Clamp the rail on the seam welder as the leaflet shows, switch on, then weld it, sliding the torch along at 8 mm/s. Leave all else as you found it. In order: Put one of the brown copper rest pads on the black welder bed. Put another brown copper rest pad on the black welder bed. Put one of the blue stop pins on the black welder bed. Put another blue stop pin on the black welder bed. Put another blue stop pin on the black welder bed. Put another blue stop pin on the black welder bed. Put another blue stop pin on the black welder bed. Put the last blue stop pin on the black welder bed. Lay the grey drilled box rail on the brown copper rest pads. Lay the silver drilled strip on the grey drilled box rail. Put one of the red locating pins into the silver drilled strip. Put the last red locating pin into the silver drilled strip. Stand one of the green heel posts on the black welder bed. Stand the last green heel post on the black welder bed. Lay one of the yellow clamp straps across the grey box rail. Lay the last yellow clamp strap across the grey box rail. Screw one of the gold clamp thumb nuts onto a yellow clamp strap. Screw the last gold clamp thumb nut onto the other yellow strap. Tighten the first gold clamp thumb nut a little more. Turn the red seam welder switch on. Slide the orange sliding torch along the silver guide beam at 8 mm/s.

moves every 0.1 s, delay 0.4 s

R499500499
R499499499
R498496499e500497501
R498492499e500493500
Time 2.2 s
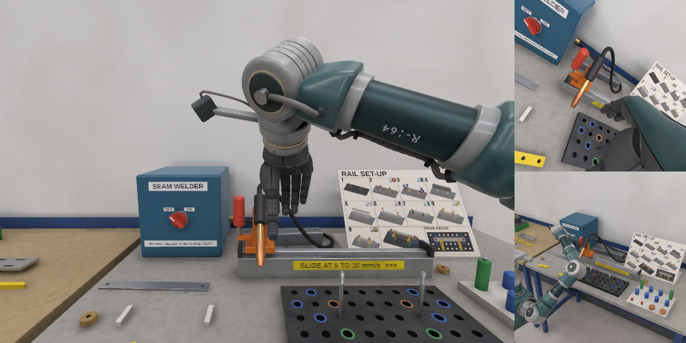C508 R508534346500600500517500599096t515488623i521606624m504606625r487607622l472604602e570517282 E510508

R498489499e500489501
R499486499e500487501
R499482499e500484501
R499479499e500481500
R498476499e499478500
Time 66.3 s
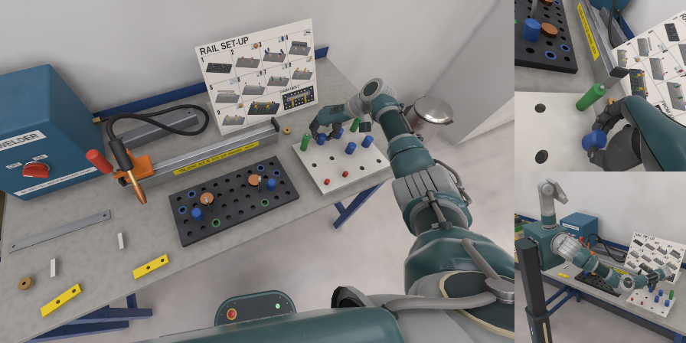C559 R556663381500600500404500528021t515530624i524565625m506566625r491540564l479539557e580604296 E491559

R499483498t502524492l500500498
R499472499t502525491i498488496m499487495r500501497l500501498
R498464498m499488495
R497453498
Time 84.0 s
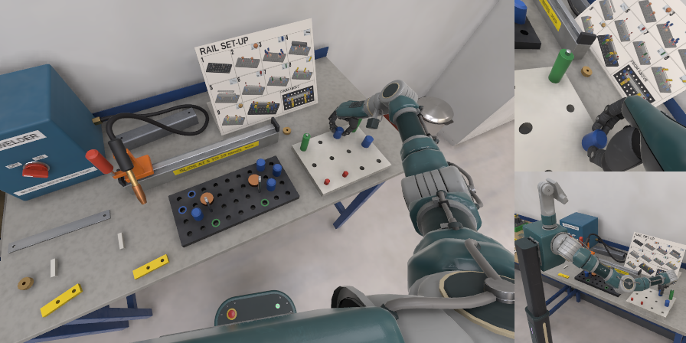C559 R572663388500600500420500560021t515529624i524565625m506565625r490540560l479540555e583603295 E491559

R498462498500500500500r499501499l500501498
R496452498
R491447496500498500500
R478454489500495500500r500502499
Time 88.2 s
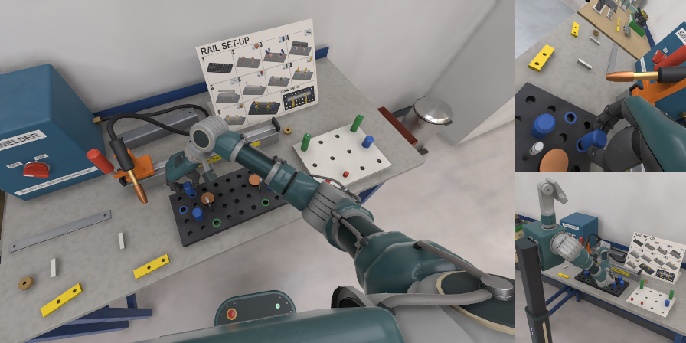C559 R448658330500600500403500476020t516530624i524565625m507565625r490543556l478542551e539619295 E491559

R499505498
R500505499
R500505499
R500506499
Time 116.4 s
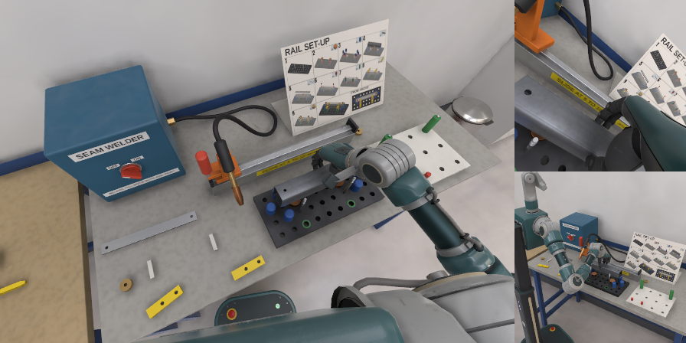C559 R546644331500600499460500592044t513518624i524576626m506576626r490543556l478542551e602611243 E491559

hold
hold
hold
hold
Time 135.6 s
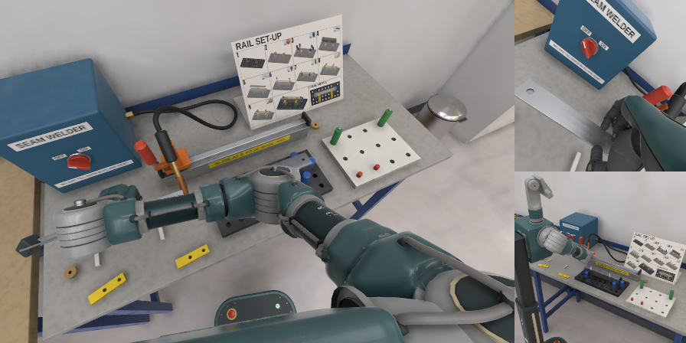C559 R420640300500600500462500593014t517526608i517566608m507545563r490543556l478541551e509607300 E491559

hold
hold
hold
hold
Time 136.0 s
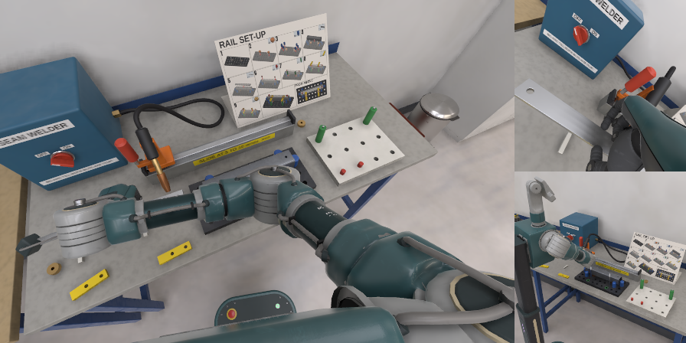C559 R420640301500600500462500593014t517526608i517566608m507545563r490543556l478541551e508607300 E491559

Rt501515492i503486494
hold
hold
R505494502e504493508
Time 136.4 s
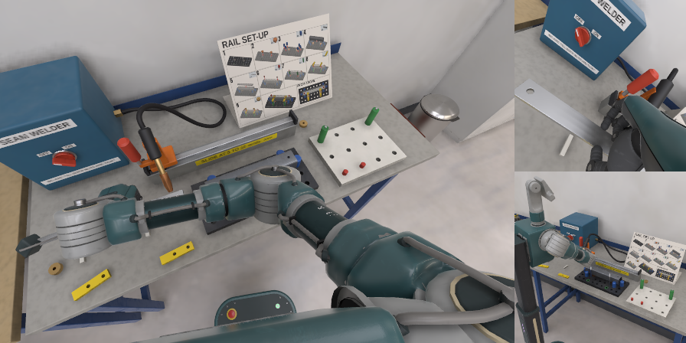C559 R421641300500600500462500593014t517526608i517566608m507545563r490543556l478541551e510607300 E491559

R513491506e511487516
R527492514e525489521
R538496520e539496519
R547498525e549499517
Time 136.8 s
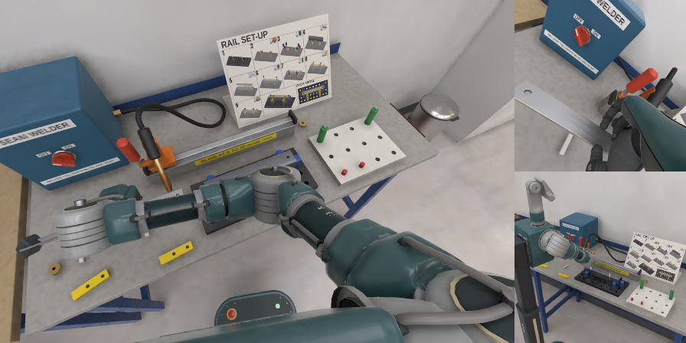C559 R421641300500600500462500593014t518527607i519567609m507545563r490543556l478541551e510607300 E491559

R550497526500499500500e554498514
R551498527e557496512
R551498527e557493509
R550499527e557493504
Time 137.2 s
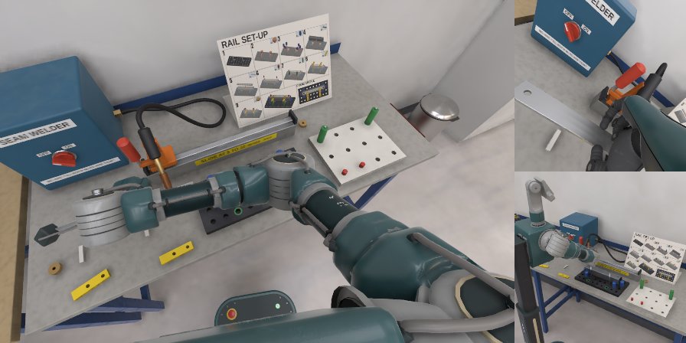C559 R430639306500600500462500593014t518527607i519567609m507545563r490543556l478541551e519604306 E491559

R550499526e557496497
R550499526e556494494
R550499527e556489494
R550498528e554484493
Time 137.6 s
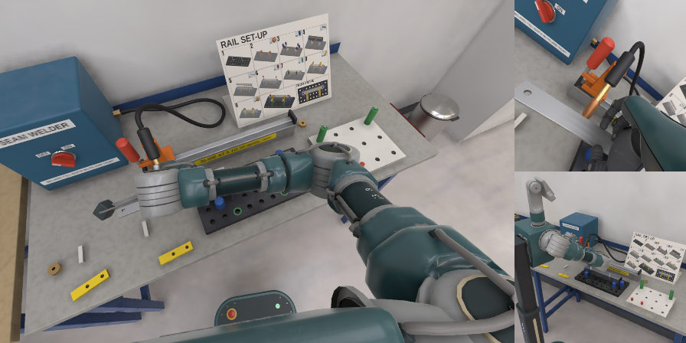C559 R449638316500600500462500592014t518527607i519567609m507545563r490543556l478541551e540602311 E491559

R550498527500499500500e553483489
R549499526e550482486
R547503525t501514493i502485491e545483484
R535516518e531491485
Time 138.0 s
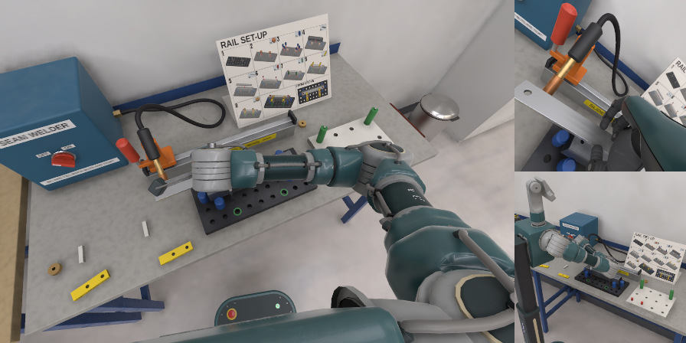C559 R469639328500600500461500592014t518527607i519567609m507545563r490543556l478541551e562600309 E491559

R521528511
R507531503
R501524500
R499513498
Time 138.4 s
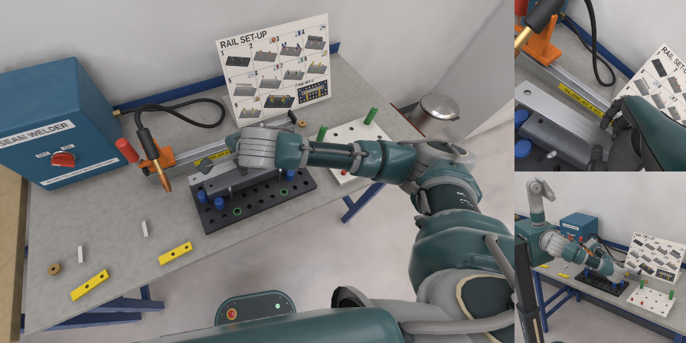C559 R489639339500600500461500592014t518527607i519567609m507545563r490543556l478541551e582593304 E491559

R499504499
hold
hold
hold
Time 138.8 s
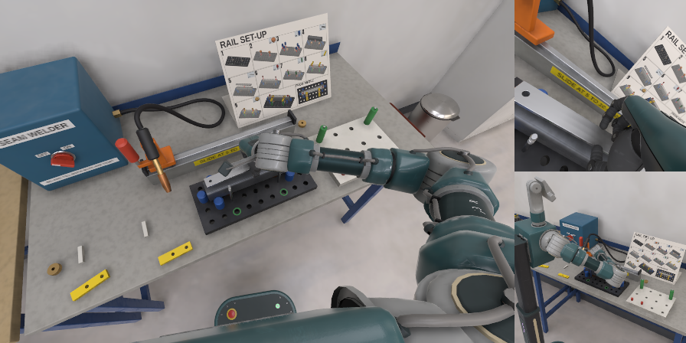C559 R494650342500600500461500592014t518527607i519567609m507545563r490543556l478541551e586595299 E491559

hold
hold
R498498499
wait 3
R499499498
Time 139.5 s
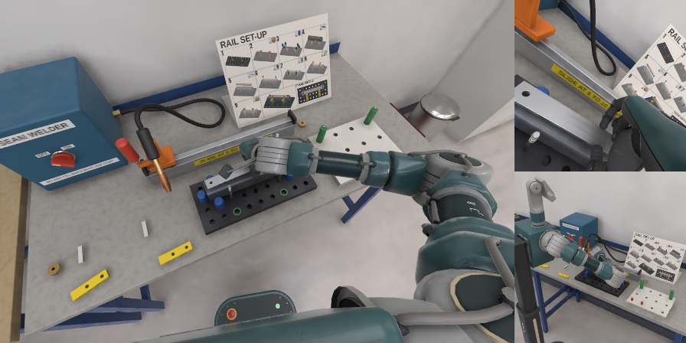C559 R494652342500600500461500592014t518527607i519567609m507545563r490543556l478541551e586596299 E491559

R499501498500501500500
R499504497
R499505497501502501500
R499504498
R499503498
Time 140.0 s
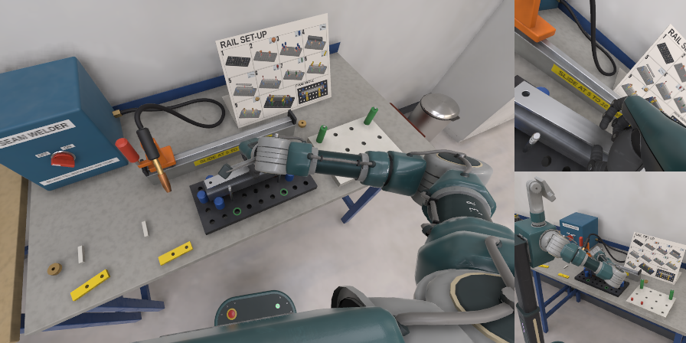C559 R494652342500600500461500592014t518527607i519567609m507545563r490543556l478541551e585596299 E491559

R499503499500501500500t502515493i501486492
R499504498
R499504499
R499503498
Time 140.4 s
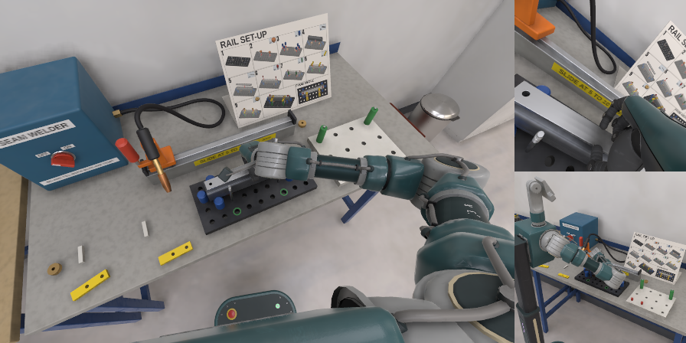C559 R494654341499600501463499593014t518527607i519567609m507545563r490543556l478541551e585597298 E491559

R499502498
hold
R499499499
hold
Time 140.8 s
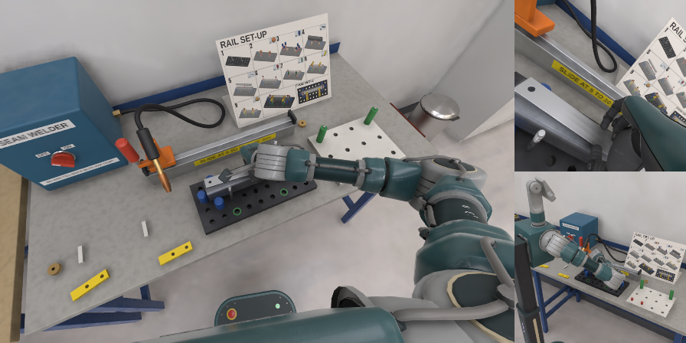C559 R494656341499600500464499593014t519527607i518567608m507545563r490543556l478541551e585598298 E491559

hold
R499498499
R499497499500499500500
R499497500500495500500
R499497500501492500500
R500498500501494500500
R499498499500497500500
R499499499
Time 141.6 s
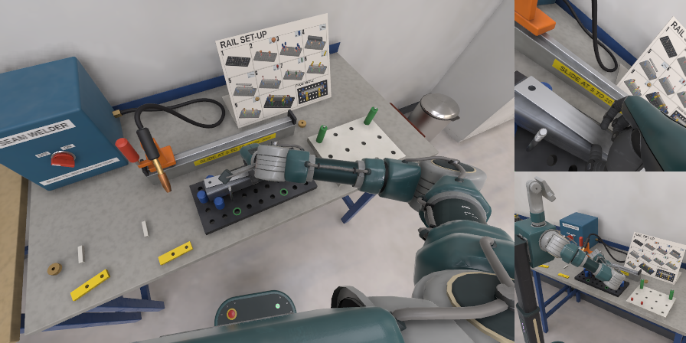C559 R494656341498600500463499593014t519527607i518567608m507545563r490543556l478541551e585599298 E491559

R499501499
hold
hold
hold
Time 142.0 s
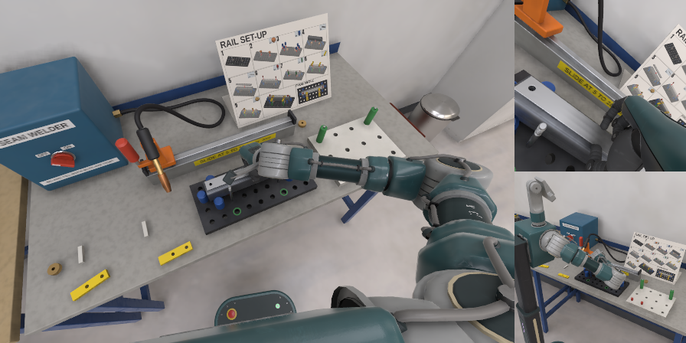C559 R494656342498600501456499590014t519527607i518567608m507545563r490543556l478541551e586597298 E491559

hold
Rt500511495i501489494
Rt500504499i500496499
R499498499t500499500i500501500
Rt500498500
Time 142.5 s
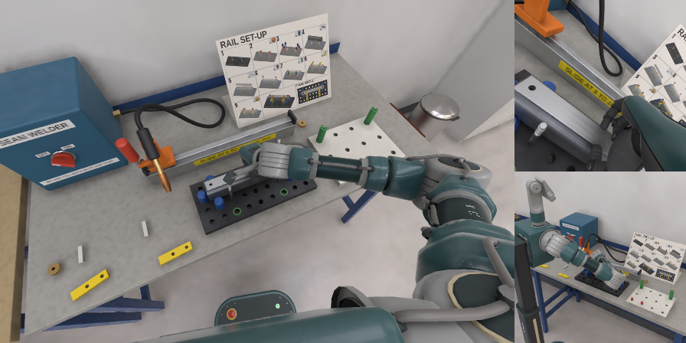C559 R494657342498600500456499590014t519527607i518567608m507545563r490543556l478541551e586597298 E491559

R499498498t500498500i500502500
R499498498t500497500i500503500
R499494499t499495500i499506500m500500502r500499501l500499501
R500491499t498492500i499509499m500499506r500497503l500499504e503493503
R499487499t498494500r500498506l500499503
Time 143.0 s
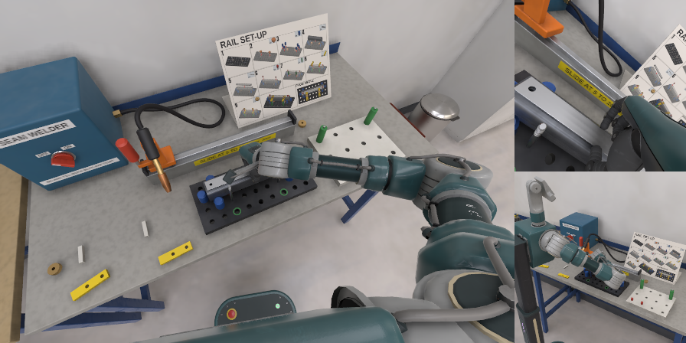C559 R494656342498600500456499590016t519525607i518568608m507545563r490543556l478541551e586597298 E491559

R499486499m500500506r500500505l501499506
R499490499i499500500m499500506r500500503l501499504
Rr500500502l501499504
Rr500500502
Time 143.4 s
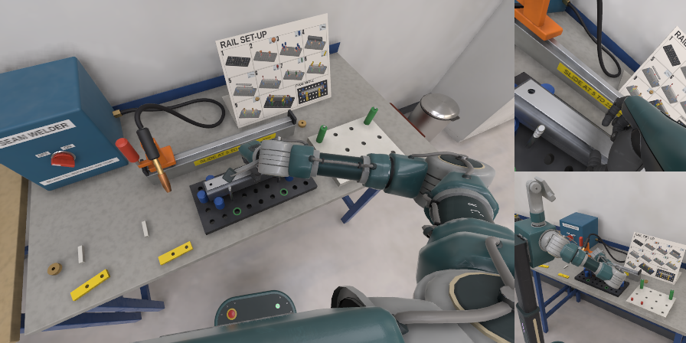C559 R494654342498600500456499590027t517518607i517576608m507544567r490540558l478540554e586596298 E491559

Rm500500501r500500502
Rr500500502
Rt500500501i500501502
Rt501496508i499507510
Rt502487515i499517516
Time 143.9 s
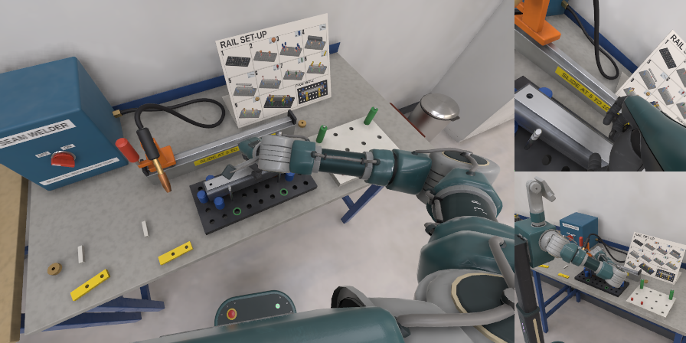C559 R494651342498600500456499590029t517516607i516577608m506544574r490540564l479539559e587594299 E491559

Rt500478515i499522513
Rt498477507i501516505
Rt499485500i501509499
Rt498493499
hold
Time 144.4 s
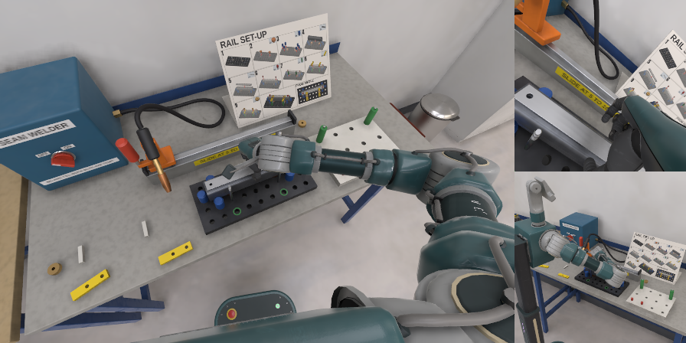C559 R494651342498600500456499590045t518507619i514592623m506544574r490540565l479539560e587594299 E491559

hold
hold
hold
hold
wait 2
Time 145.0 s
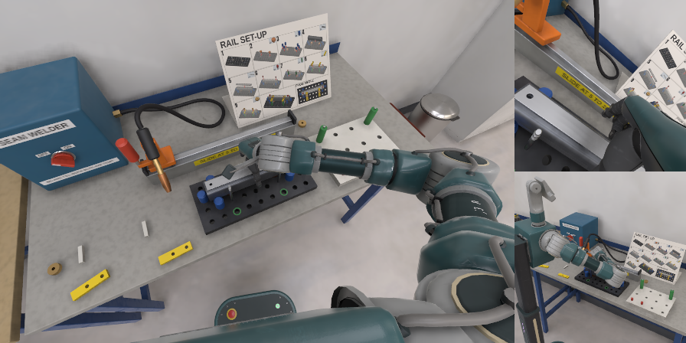C559 R494651342498600500456499590070t515487623i515601625m506544574r490540565l479539560e587594299 E491559

hold
R500491499t500509501i500497500
R502481499500499500500t500515501i500491500
R513473500500494500500t500515501i500491500
R525472501500488500500t500513500
R537480502500484500500t500514500i500493499
R542490502500481500500t500513500i500490499
R544498503500480499500t500512500i500489500
R544499504500480499500t500510500i500488500
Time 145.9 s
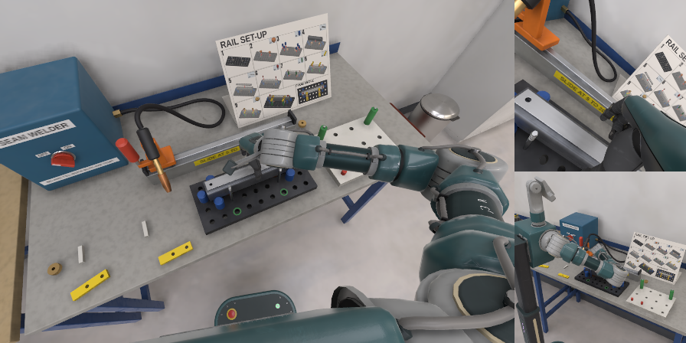C559 R496645342498600500453499588051t515501624i515591626m506544574r490540565l479539560e590591299 E491559

R544500503500480500500t500508500i500488500
R544499503500480500500t500499500i500497500
R544500503500480500500t501509498i501489498m500500498r500500499l500500498
R544499503500480499500t500502500i499496500m500500501r500500501l500501500
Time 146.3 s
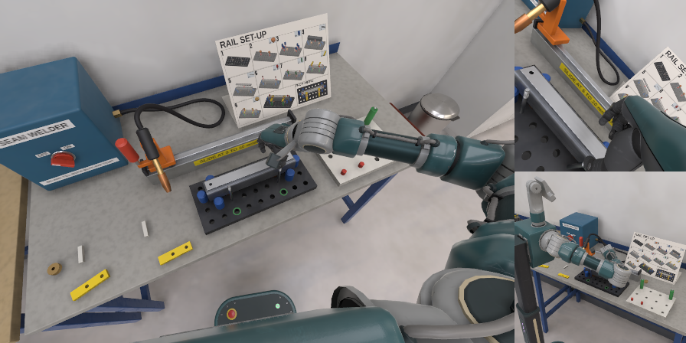C559 R512639343499600500433499574030t515517624i515581625m506544574r490540565l479539560e604579291 E491559

R544500502500480499500t500500501i500499500m500500501r500500501l500500501
R544500502500480499500t500507499i500493499m500500499r500500499l501500500
R543500502500480500500t500501500i499500500m500500501r499500500l500500501
R544499503500479500500t500507499i500494499m500500499r500500499l500500499e502497497
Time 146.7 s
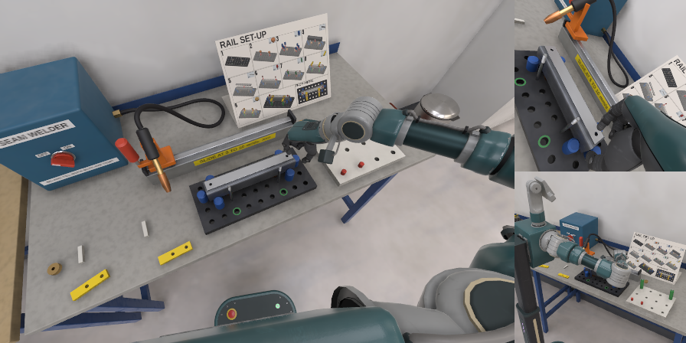C559 R529639345499600500416499554018t515524624i516570625m506544573r490540565l479539559e612570283 E491559

R543499503500479500500t500496501i500504501m500500501r500500501l500500501e500497501
R543502503500480499500i500503501
R538513501500482499500
R532525501500485499500
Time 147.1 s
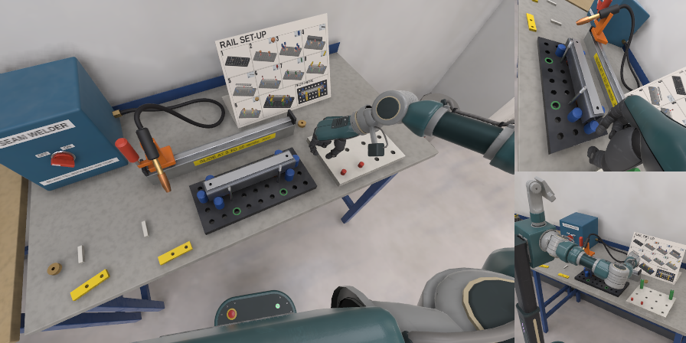C559 R548640347500600500404500529009t515529624i515564625m506543573r490540565l479539559e615567278 E491559

R519537500499490499500
R507541500l500500499
R499536499
R499526499
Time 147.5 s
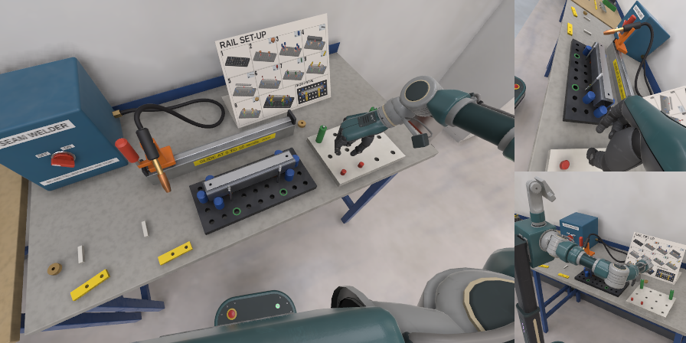C559 R565642348499600501400499503014t515526625i515567626m506543574r490540566l479539560e615567278 E491559

R499513498501500500500
R500505498
hold
hold
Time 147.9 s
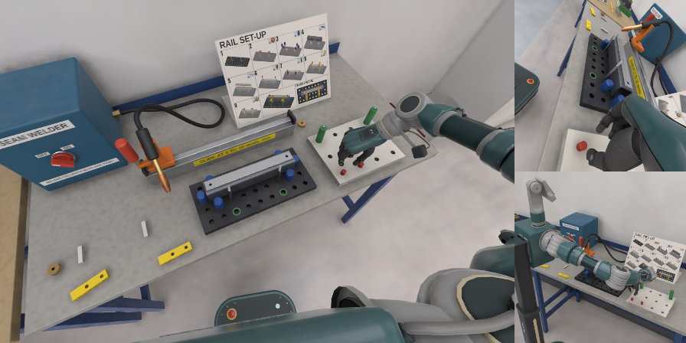C559 R570657349500600499400500494015t515526625i515567626m506543574r490540566l479539559e611574282 E491559

hold
R498505500
R498512500
R498517499
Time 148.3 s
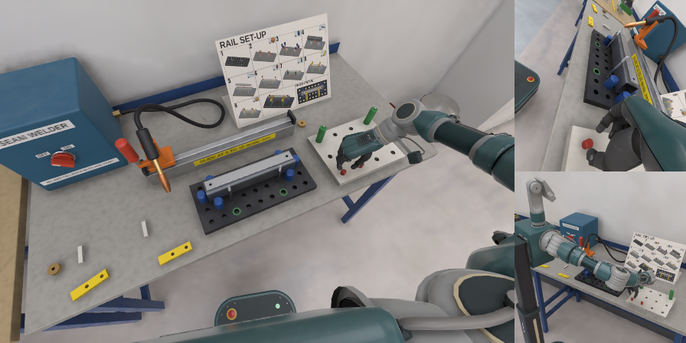C559 R570660349500600500400500494015t515526625i515567626m506543574r490540566l478539559e610576283 E491559

R499516499e494506506
R499511498
hold
R499500498
hold
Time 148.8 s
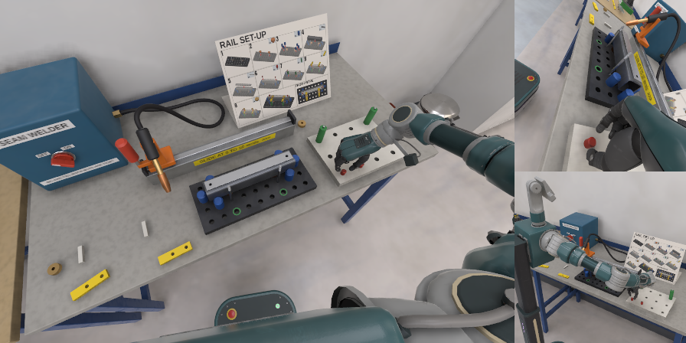C559 R569665349500600500400500494015t515526625i515567626m506543574r490540566l478539559e609578284 E491559

hold
Rt500506500i500494500
hold
Rt499506500i500494500
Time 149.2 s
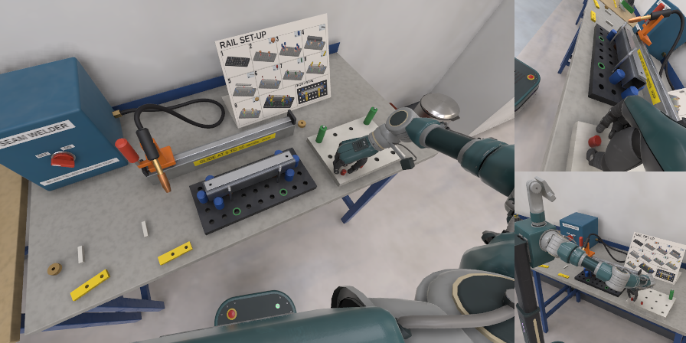C559 R569668349500600500400500494015t515526625i515567626m506543574r490540566l478539559e608579285 E491559

Rt500505500i501493500
Rt500505500i501494500
Rt500502499i500497499
Rt501507497i501493497m500500499r500500499
Rt501512496i502488495m500500497r500500497l501500497
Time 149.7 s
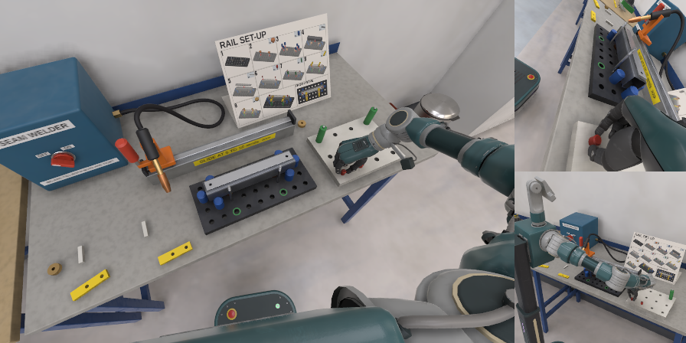C559 R569668349500600500400500494006t515532625i516561626m506543574r490540566l478539559e608579285 E491559

Rt501516495i502485495
Ri502486495m500500497r500500497
Rm500500497r500500497l501501498
Rm500500497l501501498
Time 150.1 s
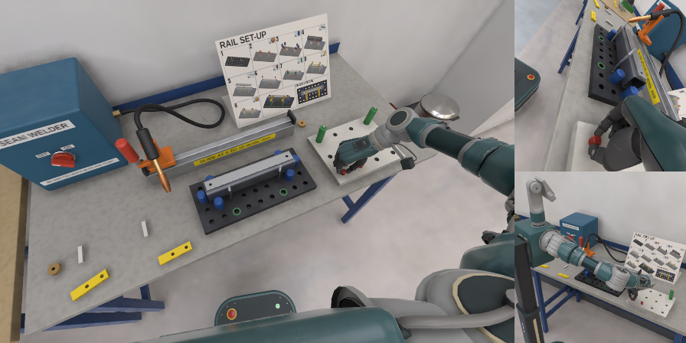C559 R570668349500600500400500494004t515533624i516559626m506543574r490540566l478539559e608579285 E491559

Rm500500497r500500497l500500498
Rm500500497l500500498
Rm500500497r500501497l500500498
R499498499
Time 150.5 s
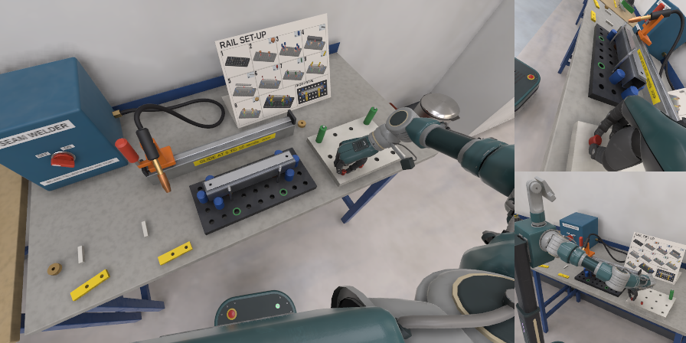C559 R569668349500600500400500494003t515533624i516558626m506544570r490540562l479540556e608579285 E491559

R499491499m500500497r500501498l500501498
R499482499
R499472499
R499465499m500501499r499501499l500501499
R497454499
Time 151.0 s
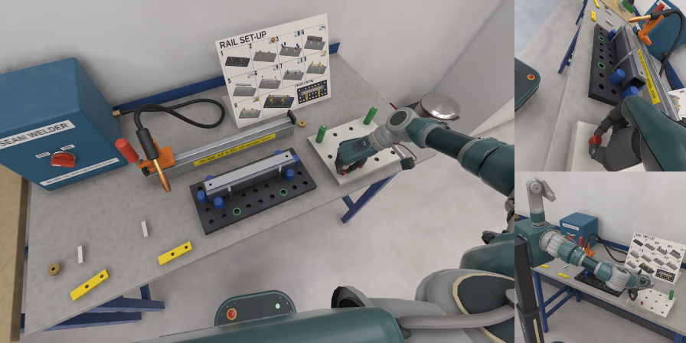C559 R569668349500600500400500494003t515533624i516558626m506544566r490541558l479540553e608579285 E491559

R492448500
R476454502r500501499
R458467504
R444483505e490501517
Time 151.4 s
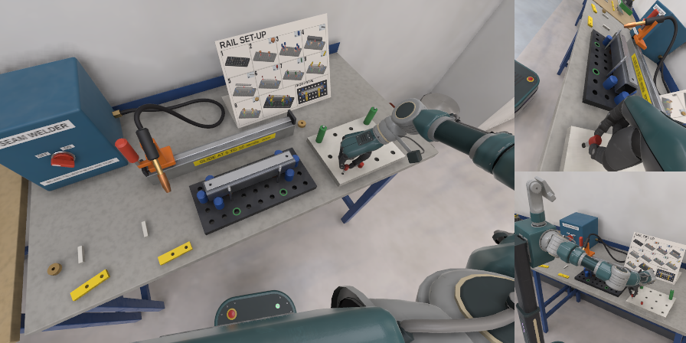C559 R569658349500600500400500494003t515533624i516558626m506544563r490541557l478541551e611574282 E491559

R439493506e485504523
R439499506e482507525
R439499506e479509526
R441499505
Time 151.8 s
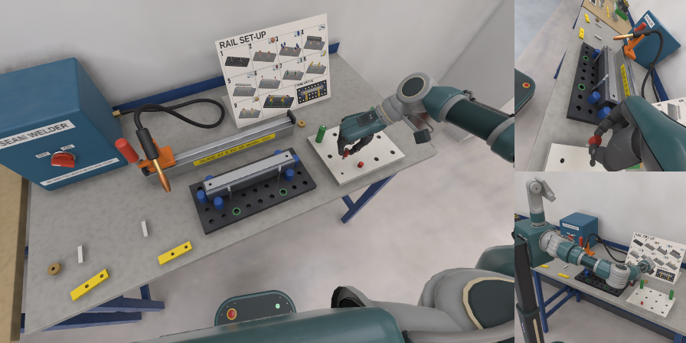C559 R561641350500600500400500494003t515533624i516558626m506545563r490542556l478542551e612569282 E491559

R446500504
R463507502
R482513501
R496512499
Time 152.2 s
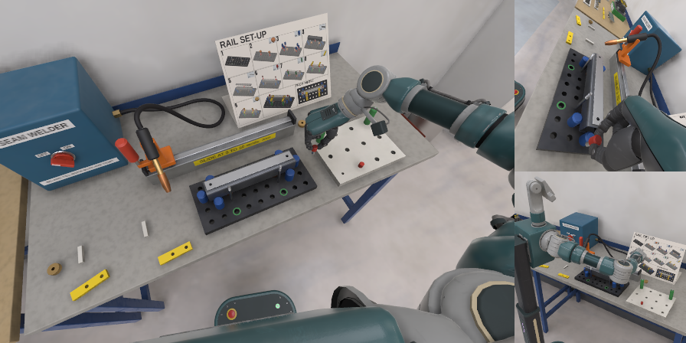C559 R538639352500600500400500494003t515533624i516558626m506545563r490543556l478542551e606571292 E491559

hold
hold
hold
hold
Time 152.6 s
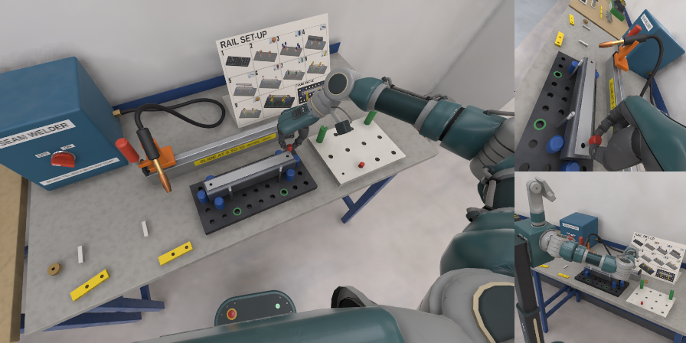C559 R523641354500600500400500494003t515533624i516558626m506545563r490543556l478542551e599575299 E491559

R499500499
R498502499
R498504499t502514496
R498505499
R499505499
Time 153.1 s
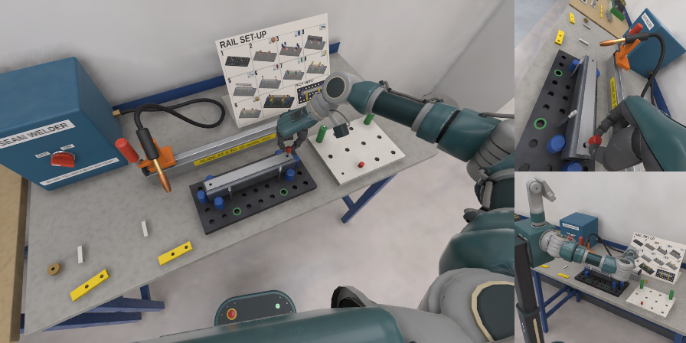C559 R522643354500600500400500494003t515533624i516558626m506545563r490543556l478542551e598576299 E491559

R499504499
R499504499
R499504499
R499504498
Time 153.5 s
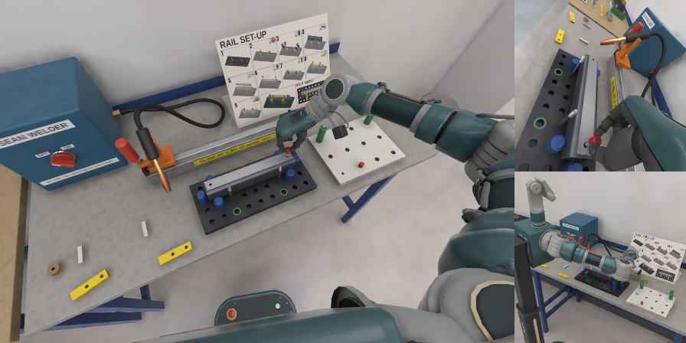C559 R522644354500600500400500494004t515533624i516558626m506545563r490543556l478542551e598577299 E491559

R500504498
R500505499
R500505499
R499505499
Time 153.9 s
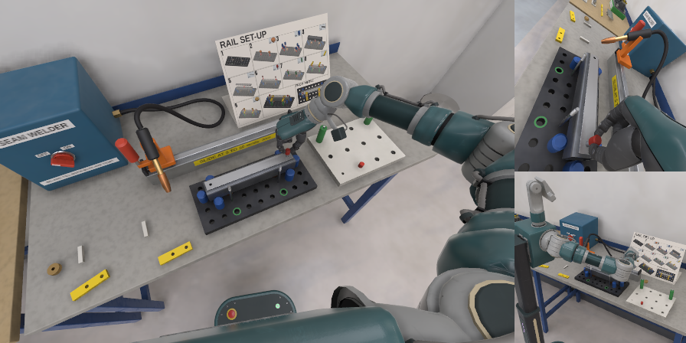C559 R522646354500600500400500494004t515533624i516558626m506545563r490543556l478542551e597578299 E491559

R499505498
R499504498
hold
R499500499
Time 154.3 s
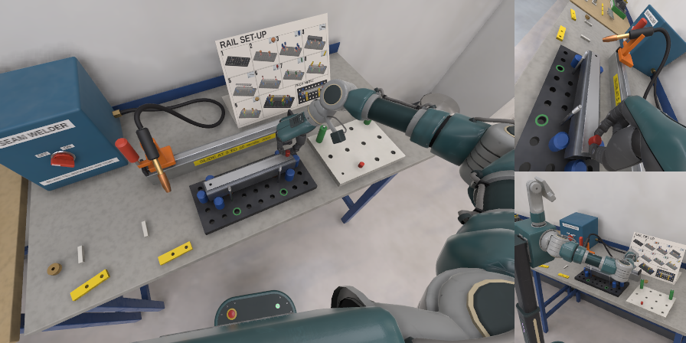C559 R522649354500600500400500494004t515533624i516558626m506545563r490543556l478542551e597578299 E491559

hold
hold
Rt501507498i501493498
R499499499t500501500i500500501
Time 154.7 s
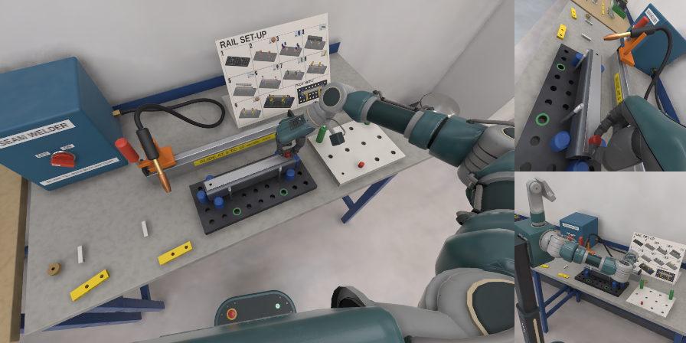C559 R522650354500600500400500494004t515533624i516558625m506545563r490543556l478542551e597579299 E491559

R499498499t500499500i500501500
R499497499t500498500i500501500
R499492499t500498500i500502499
R501485498t500498500i499503500e504491500
R511479499t500494500i499507500m500498503r500500503l500499503
R523478499500499500500t500496500m500498505r500499504
